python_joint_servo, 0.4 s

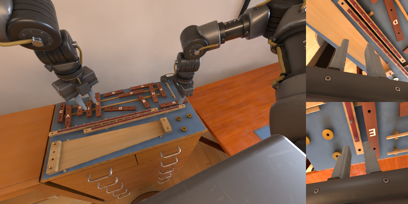R joints 113 42 -126 116 -65 7 -105, 472 -314 1035, 0 1 -100, 100 -9 0, 23. L joints 120 8 -111 101 -68 26 30, 497 65 1155, 0 0 -100, 47 -88 1, 30. Torso joints 830. Base. Camera 122 -30 1523, 60 -25 -76, -39 -92 0
right.servo_j([1.969, 0.737, -2.192, 2.021, -1.132, 0.121, -1.830])
right.gripper.move(0.023)
left.servo_j([2.094, 0.144, -1.933, 1.755, -1.194, 0.453, 0.528])
left.gripper.move(0.030)
torso.move(0.830)
base.move(0.000, 0.000, 0.000)

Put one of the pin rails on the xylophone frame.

left.servo_j([2.054, 0.169, -1.935, 1.764, -1.205, 0.407, 1.193])
left.gripper.move(0.021)
base.move(0.000, 0.000, 0.001)
